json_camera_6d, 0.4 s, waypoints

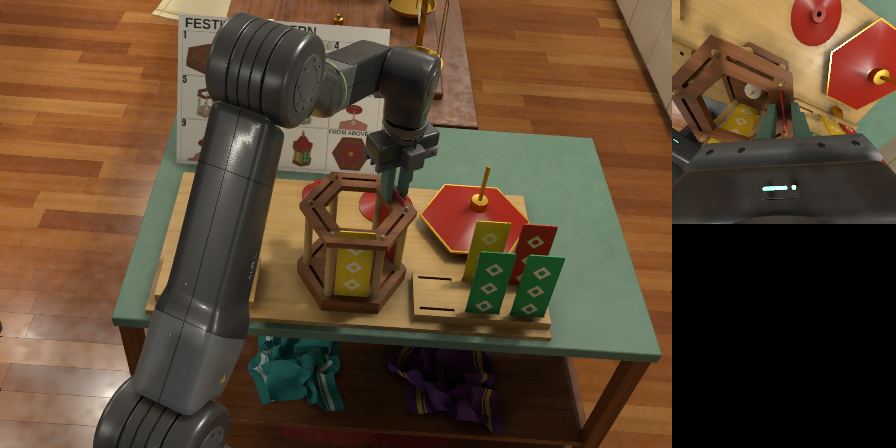R 99 -57 1256, -6 71 70, 88 -29 37, 20. Base. Camera 1039, 6 -70 -71
{"arm": {"position": [0.099, -0.057, 1.256], "rotation": [-0.465, -0.644, 0.607, 0.883, -0.292, 0.366], "gripper": 0.020}, "base": [0.000, 0.000, 0.000]}

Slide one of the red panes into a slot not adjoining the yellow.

{"arm": {"position": [0.099, -0.062, 1.251], "rotation": [-0.473, -0.640, 0.606, 0.879, -0.298, 0.372], "gripper": 0.020}, "base": [0.000, 0.000, 0.000]}
